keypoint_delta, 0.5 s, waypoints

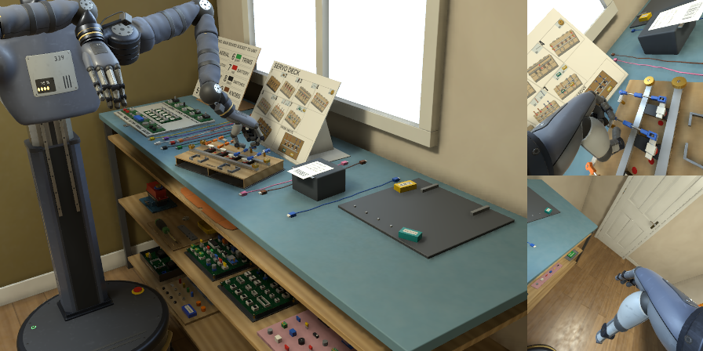R -386 375 1395, 0 100 0, 52 0 -86, 96, tips 15 -12 123, 21 106 124, 4 106 125, -13 107 122, -28 104 102. L -83 684 1815, 1 100 0, -99 1 -13, 6, tips 17 -31 107, 19 -61 105, 6 -44 74, -10 -40 66, -22 -39 60. Base. Camera 1544, -2 40 92, 100 5 0

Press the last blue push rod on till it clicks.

R502500501499501499499501499t500500500 L500514501491500500500501501t500500500i498494508m500500500r500500500l501500500 B500500500
